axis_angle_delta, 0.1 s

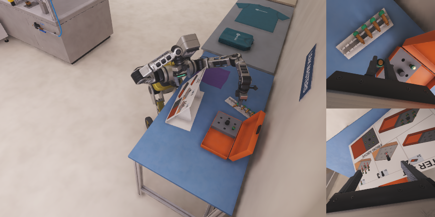R 292 -100 273, 40 16 -90, -37 93 0, 110. L 533 257 126, 15 6 -99, 84 -53 9, 21. Base. Camera 1128 -705 1218, -55 30 -78, 42 90 6

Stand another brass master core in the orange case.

right position: 0.0 0.0 0.0
left position: 2.5 -2.1 0.4; rotation: 0.65 -0.39 -0.65 13.8; gripper: 0.0
base: 0.0 0.0 0.0
